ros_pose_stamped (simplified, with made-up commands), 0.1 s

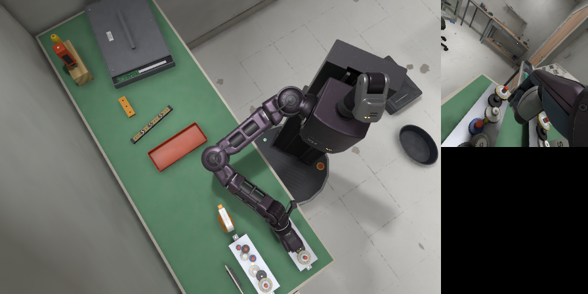R 457 82 973, 7 27 -96, 49 83 27, 0, tips 18 37 68, 15 40 105, 5 36 63, -8 34 56, -19 32 50. Base. Camera 545 -176 2234, -22 -12 -97, -45 89 0
pose: {position: {x: 0.4566, y: 0.0818, z: 0.9732}, orientation: {x: -0.257, y: -0.956, z: -0.140, w: 0.003}}
gripper: {position: 0.0000}
thumb: {thumb_x: 0.0181, thumb_y: 0.0367, thumb_z: 0.0675}
index: {index_x: 0.0148, index_y: 0.0400, index_z: 0.1046}
middle: {middle_x: 0.0051, middle_y: 0.0362, middle_z: 0.0629}
ring: {ring_x: -0.0085, ring_y: 0.0338, ring_z: 0.0557}
little: {little_x: -0.0189, little_y: 0.0323, little_z: 0.0499}
base: {forward: 0.0000, left: 0.0000, turn_left: 0.000}

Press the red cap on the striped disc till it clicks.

pose: {position: {x: 0.4731, y: 0.1191, z: 0.9638}, orientation: {x: -0.258, y: -0.956, z: -0.141, w: 0.001}}
thumb: {thumb_x: 0.0180, thumb_y: 0.0368, thumb_z: 0.0675}
index: {index_x: 0.0148, index_y: 0.0398, index_z: 0.1048}
middle: {middle_x: 0.0052, middle_y: 0.0362, middle_z: 0.0628}
ring: {ring_x: -0.0082, ring_y: 0.0336, ring_z: 0.0559}
little: {little_x: -0.0189, little_y: 0.0323, little_z: 0.0498}
base: {forward: 0.0000, left: -0.0002, turn_left: 0.000}
